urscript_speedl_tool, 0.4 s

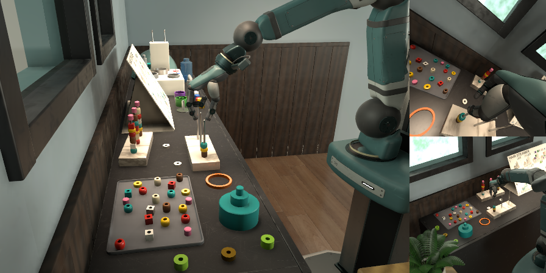R -7 293 840, -1 99 -10, -100 0 9, 8, tips 15 30 124, 16 64 125, 7 43 73. Base. Camera 454, 0 39 92, 100 0 0

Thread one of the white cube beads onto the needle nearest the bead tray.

speedl(in_tool([0.206, 0.054, 0.074, 0.04, 0.03, -0.34]), a=5)
rq_move(248)
set_thumb([0.001, 0.011, -0.003])
set_index([0.002, -0.011, -0.003])
set_middle([-0.001, 0.001, -0.005])
set_base([0.000, 0.000, 0.000])
